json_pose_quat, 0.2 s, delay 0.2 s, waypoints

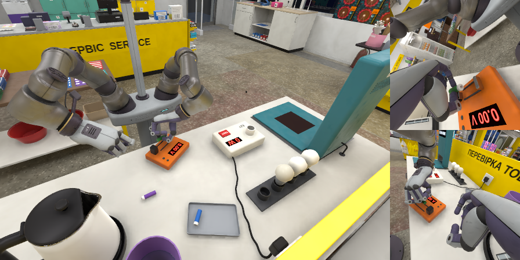R 587 -284 152, -23 25 -94, 74 68 0, 7, tips 17 31 113, 25 71 115, 6 36 98, -11 31 88. L 543 -126 68, 20 -43 -88, 78 62 -13, 0, tips 17 -37 113, 24 -62 114, 6 -33 88, -11 -29 77. Camera 1084 -318 600, -63 43 -64, 54 84 2
{"right": {"position": [0.587, -0.284, 0.152], "rotation": [0.161, -0.397, -0.901, -0.069], "gripper": 0.007, "thumb": [0.017, 0.031, 0.113], "index": [0.025, 0.071, 0.115], "middle": [0.006, 0.036, 0.098], "ring": [-0.011, 0.031, 0.088]}, "left": {"position": [0.543, -0.126, 0.068], "rotation": [0.186, 0.409, 0.879, -0.158], "gripper": 0.000, "thumb": [0.017, -0.037, 0.113], "index": [0.024, -0.062, 0.114], "middle": [0.006, -0.033, 0.088], "ring": [-0.011, -0.029, 0.077]}}

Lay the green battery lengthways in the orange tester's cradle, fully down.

{"right": {"position": [0.587, -0.284, 0.153], "thumb": [0.017, 0.031, 0.112], "middle": [0.005, 0.036, 0.098]}, "left": {"position": [0.541, -0.126, 0.030], "rotation": [0.201, 0.312, 0.918, -0.138], "thumb": [0.017, -0.039, 0.111], "index": [0.024, -0.059, 0.112], "middle": [0.005, -0.033, 0.087], "ring": [-0.011, -0.029, 0.076]}}
